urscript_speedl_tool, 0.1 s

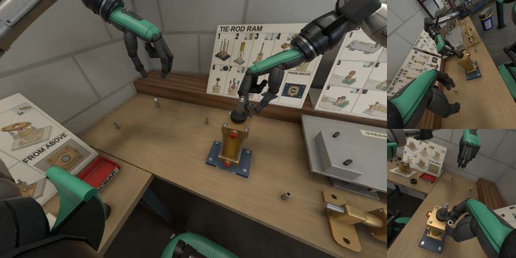R 141 208 282, -17 94 -29, -87 0 49, 10, tips 15 32 125, 24 56 126, 6 59 126, -10 40 66, -21 39 60. L -118 134 361, 1 100 0, -100 1 6, 40, tips 15 -20 125, 23 -74 125, 6 -75 126, -10 -41 66, -22 -39 60. Base. Head 24 36. Camera 1256, -5 71 71, 100 7 0

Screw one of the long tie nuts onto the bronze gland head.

speedl(in_tool([0.000, -0.003, -0.002, -0.71, 0.00, 1.87]), a=5) # right
rq_move(255) # right
set_thumb([0.004, 0.072, -0.020]) # right
set_index([-0.013, -0.002, -0.014]) # right
set_middle([0.001, -0.035, -0.008]) # right
set_ring([0.001, 0.000, -0.010]) # right
set_little([-0.002, 0.000, -0.010]) # right
speedl(in_tool([0.000, 0.000, 0.000, 0.00, 0.00, 0.00]), a=5) # left
rq_move(149) # left
set_thumb([0.000, 0.000, 0.000]) # left
set_index([0.000, 0.000, 0.000]) # left
set_middle([0.000, 0.000, 0.000]) # left
set_ring([0.000, 0.000, 0.000]) # left
set_little([0.000, 0.000, 0.000]) # left
set_base([0.000, 0.000, 0.00])
set_head([0.00, 0.00])
